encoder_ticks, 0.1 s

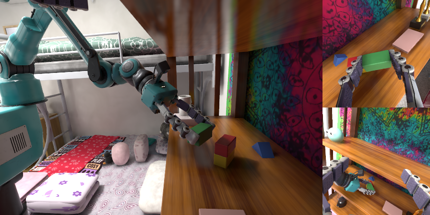R joints 19 5 140 84 45 92, 585 -183 1508, 90 43 -7, 43 -90 4, 116. L joints -16 55 143 33 37 -39, 770 -125 1238, 67 -54 -50, -62 -78 1, 59. Torso joints 478. Camera 723 -455 1376, -10 96 -25, 99 9 -6
2268,2100,3637,3008,2559,3090,116,1863,2672,3671,2427,2467,1603,59,478

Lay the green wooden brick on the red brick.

2269,2099,3636,3008,2560,3090,116,1868,2676,3661,2427,2463,1605,46,478
